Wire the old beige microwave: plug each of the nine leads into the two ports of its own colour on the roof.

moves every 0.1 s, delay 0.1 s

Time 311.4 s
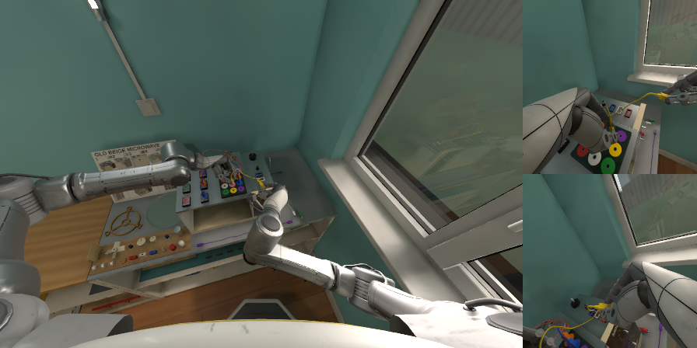C549 R504629349457550575587500550002t516536635i517559635m507549569r489546561e575640267 L470639363543588479450504414000t517460634i517438635m507452568r489453560e370578295 E500549

L501517498t503471487
L501512498t503471487
L501508498t503471487
L500506498t503471487
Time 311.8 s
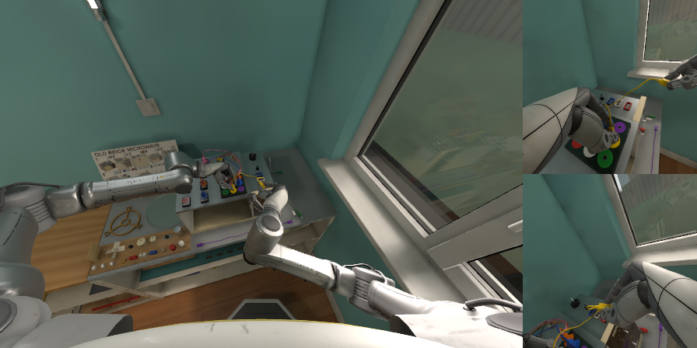C549 R503629349457550575587500550002t516536635i517559635m507549569r489546561e575640267 L470646363544588480450505414000t517460634i517439635m507452568r489453560e370582294 E500549

L500507499t503471487
Lt503471487
L499506499t503471487
Lt503471487
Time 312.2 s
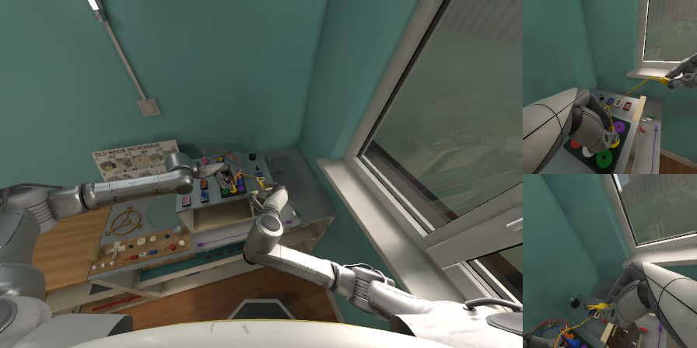C549 R503629349457550575587500550002t516536635i517559635m507549569r489546561e575640268 L470646363544588480450506414000t517460633i517438635m507451568r489453560e370582295 E500549

Lt503471487
Lt503471487
L500503499t503471487
L500500499t503471487
